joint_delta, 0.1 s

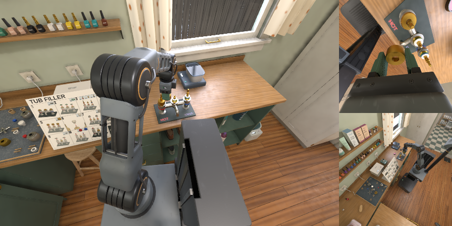R joints 110 23 98 0 60 -96, -98 -433 231, 0 1 -100, -25 -97 -1, 44. Torso joints 579. Base. Head -95 52. Camera -66 91 740, -5 -61 -79, -100 9 0

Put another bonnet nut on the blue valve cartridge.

R552583385496526419490 B500500500 E501500
